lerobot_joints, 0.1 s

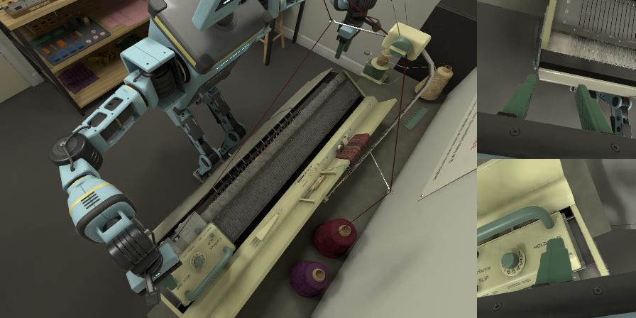R joints 124 84 -87 81 -93 75 8, 514 -639 938, 36 -6 -93, -19 -98 -1, 0. L joints 126 80 -79 117 98 -103 36, 414 415 983, 3 -1 -100, -2 -100 1, 52. Torso joints 363. Base. Camera 666 -564 1673, -31 38 -87, 76 65 1
{"right_j1.pos": 123.6, "right_j2.pos": 84.1, "right_j3.pos": -87.1, "right_j4.pos": 81.0, "right_j5.pos": -93.0, "right_j6.pos": 75.0, "right_j7.pos": 8.1, "right_grip.pos": 0, "left_j1.pos": 126.3, "left_j2.pos": 80.4, "left_j3.pos": -78.9, "left_j4.pos": 116.9, "left_j5.pos": 98.4, "left_j6.pos": -103.0, "left_j7.pos": 36.3, "left_grip.pos": 47, "t1.pos": 362.8, "forward.pos": 0.0, "left.pos": 0.0, "turn_left.pos": 0.0}

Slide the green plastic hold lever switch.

{"right_j1.pos": 121.6, "right_j2.pos": 85.8, "right_j3.pos": -87.6, "right_j4.pos": 80.2, "right_j5.pos": -92.2, "right_j6.pos": 69.9, "right_j7.pos": 5.6, "right_grip.pos": 0, "left_j1.pos": 126.3, "left_j2.pos": 80.4, "left_j3.pos": -78.9, "left_j4.pos": 116.8, "left_j5.pos": 98.4, "left_j6.pos": -103.0, "left_j7.pos": 36.3, "left_grip.pos": 47, "t1.pos": 362.8, "forward.pos": -0.1, "left.pos": 0.0, "turn_left.pos": 0.0}
